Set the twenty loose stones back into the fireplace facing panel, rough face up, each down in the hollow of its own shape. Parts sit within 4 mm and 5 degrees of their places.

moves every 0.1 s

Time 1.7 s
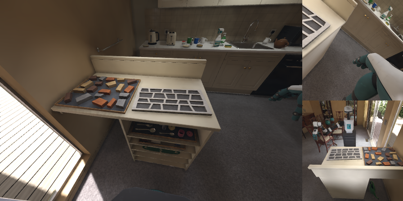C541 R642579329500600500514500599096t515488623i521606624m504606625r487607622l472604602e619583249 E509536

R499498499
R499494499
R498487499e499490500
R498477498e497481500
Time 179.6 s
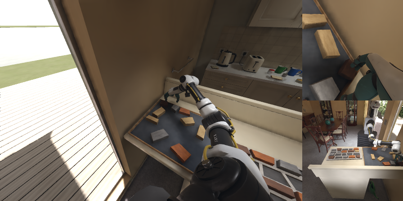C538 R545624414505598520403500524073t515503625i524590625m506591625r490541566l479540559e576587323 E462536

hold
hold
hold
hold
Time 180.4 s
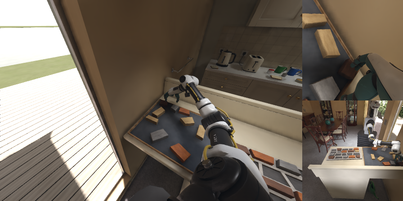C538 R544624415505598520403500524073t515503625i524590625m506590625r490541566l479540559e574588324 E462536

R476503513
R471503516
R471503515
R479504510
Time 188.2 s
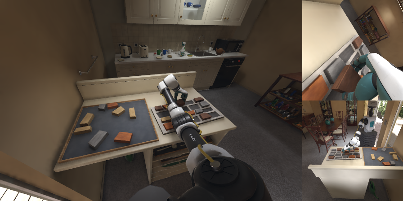C538 R561624411510598481588500548057t515510624i524582625m506580625r490543556l478542551e541597330 E462536

B497504472
B498502483
hold
hold
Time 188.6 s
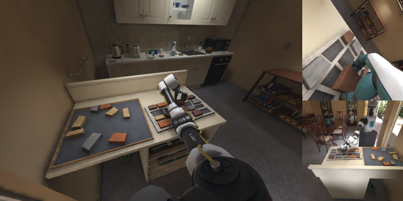C538 R561624411510598481588500548057t515510624i524582625m506580625r490543556l478542551e541597330 E462536

hold
hold
hold
hold
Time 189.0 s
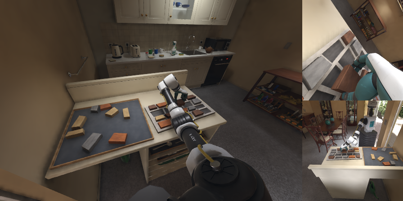C538 R561624411510598481588500548057t515510624i524582625m506580625r490543556l478542551e541597329 E462536

hold
hold
R500501501
R501504504
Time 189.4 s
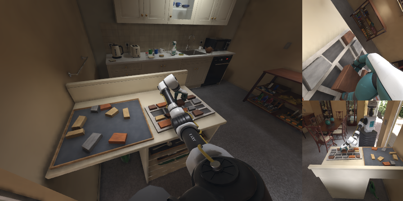C538 R561625411510598481588500548057t515510624i524582625m506580625r490543556l478542551e541597330 E462536

R501506506
R501505506
R501508503
R500512500
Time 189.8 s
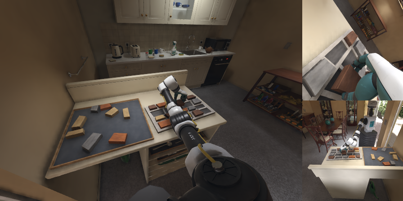C538 R562629414510598481588500548057t515510624i524582625m506580625r490543556l478542551e539595331 E462536

R500514498
R500512498
R500509498
R500507498
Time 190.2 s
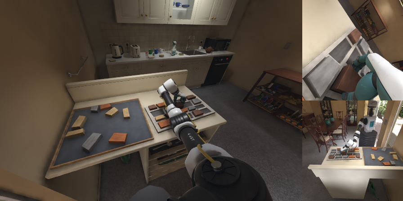C538 R561635414510598481588500548057t515510624i524582625m506580625r490543556l478542551e538596330 E462536

R500506498
R500504498
R500502498
hold
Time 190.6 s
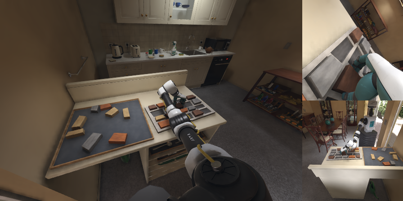C538 R562637414510598481588500548057t515510624i524582625m506580625r490543556l478542551e538597330 E462536

hold
Rt502525497i499487499m500488498
Rt501510500i500495500m500495500
Rt500499500i500501500m500501500
Rt500498500i500503500m500503500
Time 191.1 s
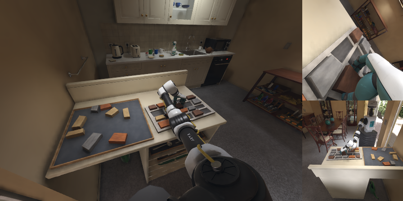C538 R562637414511598481588500548059t515507625i524582625m506580626r490543556l478542551e538597330 E462536

Rt500496500i500506500m500505500
Rt500495500i500509500m500508500r500500503l500500502
Rt500497500i500510500r500498506l501498505
Rt500500499i500508500m500504500r500496505l500499503
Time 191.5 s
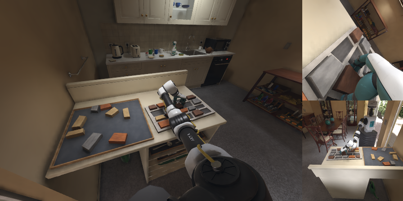C538 R562637414510598481588500548071t515503625i523589626m506588626r490543559l478541553e538597330 E462536

Rt500502500i501505500r500498505l501498505
R500495498i500498500r500501503l500499504
R500489498i500495500r500501503
R500481498r500500502
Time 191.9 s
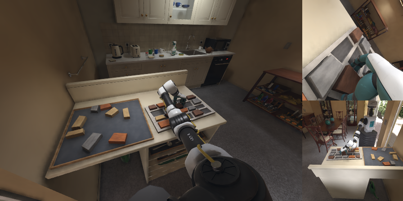C538 R562636414510598481588500548070t515505624i524591626m506589626r490542564l478539558e538597330 E462536

R499475498501499500500t500498500i500500499m500502500r500499502l501500501
R493474501502496500500i500502500
R483478505503492501500i500502500
R465483514505484504500
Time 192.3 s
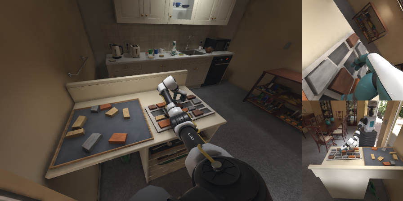C538 R559627415511598484585499552073t515503624i524591625m506591626r490541566l479539559e538596331 E462536

R450487522507477506500
R441491526509473508500
R441495526508472509500
R453497520506477507500
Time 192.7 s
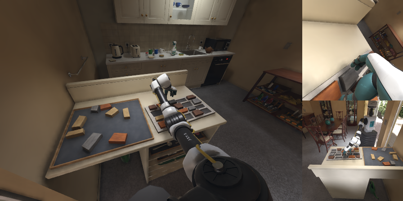C538 R538624426504600496563500578073t515503624i524591625m506591626r490541566l479539559e531596330 E462536

R470498513504485505500
R486498505503493503500
R495499501
hold
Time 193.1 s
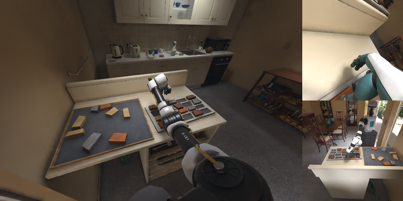C538 R529624430500600500551500586073t515503624i524591625m506591626r490541566l479539559e529596330 E462536

hold
hold
B500500502
B500500510
B500499523
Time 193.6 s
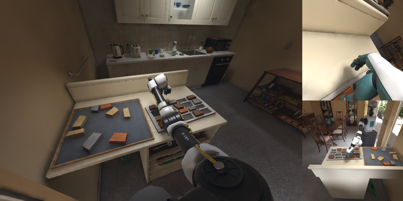C538 R529624430500600500551500586073t515503624i524591625m506591626r490541566l479539559e529596330 E462536

B500498536
B499498548
B499498558
B499498567
